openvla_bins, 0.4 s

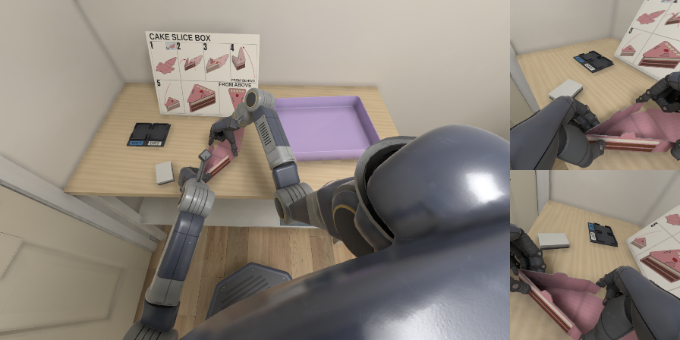R -120 -82 747, -12 72 68, -89 -39 25, 66, tips 15 -10 124, 15 98 126, 6 44 74, -10 40 66, -21 39 59. L -170 15 695, 31 -4 95, 92 29 -28, 16, tips 16 -34 124, 21 -66 125, 4 -64 125, -12 -61 122, -27 -63 109. Base. Camera 633, 0 -53 -85

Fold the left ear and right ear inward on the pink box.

128 131 132 128 128 128 143 127 133 128 128 127 129 128 129 127 128 128 128 128 128 128 128 128 128 128 128 128 4 128 127 128 128 128 128 128 128 128 127 127 128 128 129 128 128 128 128
